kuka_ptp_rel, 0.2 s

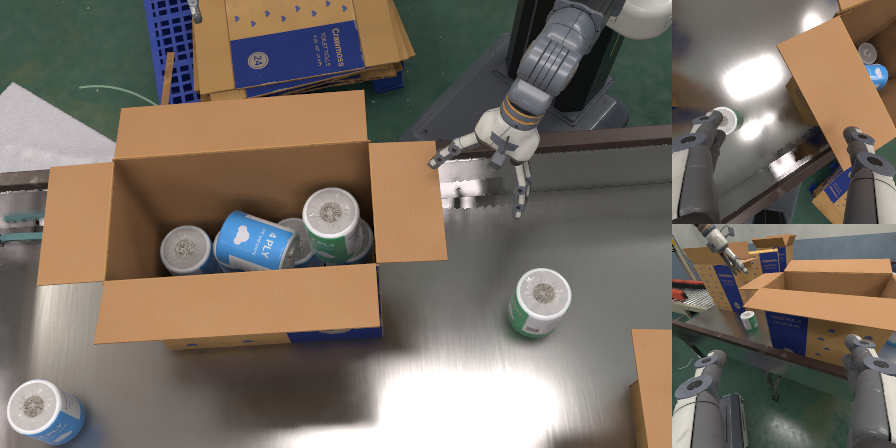R joints 32 96 192 67 -103 3, 644 -281 467, 31 86 -40, 93 -36 -4, 126, tips 0 -75 146, 12 74 147, -12 74 147. L joints 13 109 114 8 -85 93, 647 270 445, 42 -5 -91, 22 -96 16, 126, tips 0 76 145, 12 -74 147, -12 -74 146. Torso joints 708. Camera 1153 542 1580, -25 -32 -91, -67 73 -7

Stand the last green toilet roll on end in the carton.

L: PTP_REL {A1 4.31, A2 -2.43, A3 -23.5, A4 1.58, A5 3.17, A6 -4.13}
